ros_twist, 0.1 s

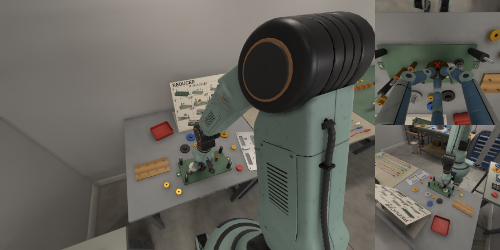R 342 79 67, 0 0 -100, 38 93 0, 11, tips 0 -13 147, 12 7 146, -12 7 147. Base. Camera 46 197 715, 65 -11 -76, -17 -99 0

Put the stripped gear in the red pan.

twist: {linear: {x: 0.004, y: -0.001, z: 0.093}, angular: {x: 0.00, y: 0.00, z: 0.00}}
gripper: {position: 0.000}
thumb: {thumb_x: 0.000, thumb_y: 0.014, thumb_z: -0.009}
index: {index_x: -0.015, index_y: -0.007, index_z: -0.012}
middle: {middle_x: 0.015, middle_y: -0.009, middle_z: -0.009}
cmd_vel: {linear: {x: 0.000, y: 0.000}, angular: {z: 0.00}}
